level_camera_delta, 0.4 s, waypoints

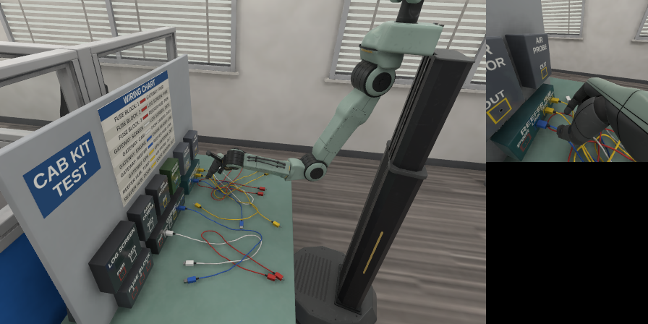R -135 719 1043, -55 82 12, 16 -3 99, 15, tips 19 32 149, 20 80 150, 8 52 89, -13 48 79. Base. Camera 816, 2 53 85, 100 -4 0

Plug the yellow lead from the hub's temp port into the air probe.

R545500485507481493502t500499500i500501500m500500500r500500500 B500500500
